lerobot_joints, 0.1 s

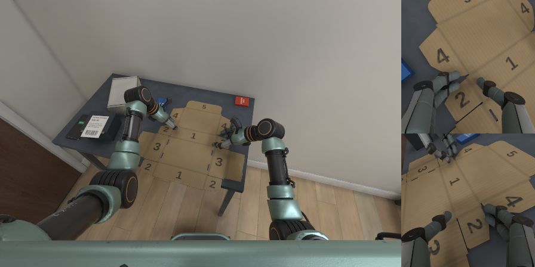R joints 9 -1 95 39 -82 42, 538 -86 810, 32 63 -71, 79 -59 -17, 60, tips 0 -39 145, 12 37 146, -12 39 147. L joints 32 -2 69 20 -89 42, 624 130 804, 18 -38 -91, -79 -61 10, 30, tips 0 24 145, 12 -23 147, -12 -23 147. Torso joints 694. Base. Head 0 55. Camera 125 -1 1445, 57 0 -82, 0 -100 0
{"right_j1.pos": 8.7, "right_j2.pos": -0.7, "right_j3.pos": 94.9, "right_j4.pos": 39.0, "right_j5.pos": -81.9, "right_j6.pos": 42.4, "right_grip.pos": 47, "right_thumb_x.pos": 0.0, "right_thumb_y.pos": -38.9, "right_thumb_z.pos": 145.4, "right_index_x.pos": 11.5, "right_index_y.pos": 37.4, "right_index_z.pos": 146.2, "right_middle_x.pos": -11.5, "right_middle_y.pos": 38.7, "right_middle_z.pos": 147.0, "left_j1.pos": 31.8, "left_j2.pos": -2.2, "left_j3.pos": 69.2, "left_j4.pos": 20.4, "left_j5.pos": -89.3, "left_j6.pos": 41.8, "left_grip.pos": 24, "left_thumb_x.pos": 0.0, "left_thumb_y.pos": 24.0, "left_thumb_z.pos": 145.3, "left_index_x.pos": 11.5, "left_index_y.pos": -23.0, "left_index_z.pos": 146.7, "left_middle_x.pos": -11.5, "left_middle_y.pos": -23.3, "left_middle_z.pos": 146.6, "t1.pos": 693.9, "forward.pos": 0.0, "left.pos": 0.0, "turn_left.pos": 0.0, "pan.pos": -0.1, "tilt.pos": 55.0}

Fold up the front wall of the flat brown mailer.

{"right_j1.pos": 9.5, "right_j2.pos": -0.4, "right_j3.pos": 95.7, "right_j4.pos": 39.7, "right_j5.pos": -83.6, "right_j6.pos": 43.5, "right_grip.pos": 46, "right_thumb_x.pos": 0.0, "right_thumb_y.pos": -38.9, "right_thumb_z.pos": 145.4, "right_index_x.pos": 11.5, "right_index_y.pos": 37.7, "right_index_z.pos": 146.3, "right_middle_x.pos": -11.5, "right_middle_y.pos": 34.1, "right_middle_z.pos": 146.8, "left_j1.pos": 30.9, "left_j2.pos": -1.8, "left_j3.pos": 72.9, "left_j4.pos": 21.5, "left_j5.pos": -91.4, "left_j6.pos": 41.5, "left_grip.pos": 24, "left_thumb_x.pos": 0.0, "left_thumb_y.pos": 24.5, "left_thumb_z.pos": 146.0, "left_index_x.pos": 11.5, "left_index_y.pos": -22.5, "left_index_z.pos": 147.0, "left_middle_x.pos": -11.5, "left_middle_y.pos": -23.5, "left_middle_z.pos": 147.1, "t1.pos": 693.5, "forward.pos": 0.0, "left.pos": 0.2, "turn_left.pos": 0.0, "pan.pos": 0.0, "tilt.pos": 55.0}
